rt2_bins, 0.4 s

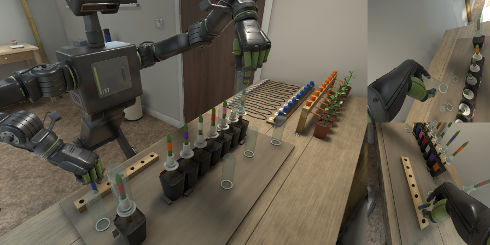R 392 -291 85, 0 0 -100, 71 70 0, 13, tips 15 27 124, 15 66 125, 6 43 74, -10 40 66, -21 39 59. L 635 88 341, 0 0 -100, -76 65 0, 20, tips 15 -22 125, 15 -69 126, 7 -44 67, -10 -41 59, -22 -41 54. Base. Camera 880 -413 520, -59 63 -51, 74 67 -3

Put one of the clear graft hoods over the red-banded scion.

0 128 128 124 128 128 128 221 128 128 128 128 128 128 128 128 128 128 128 128 128 128 128 81 116 143 128 128 155 243 128 128 128 128 128 128 128 128 128 128 128 128 128 128 128 128 128 128
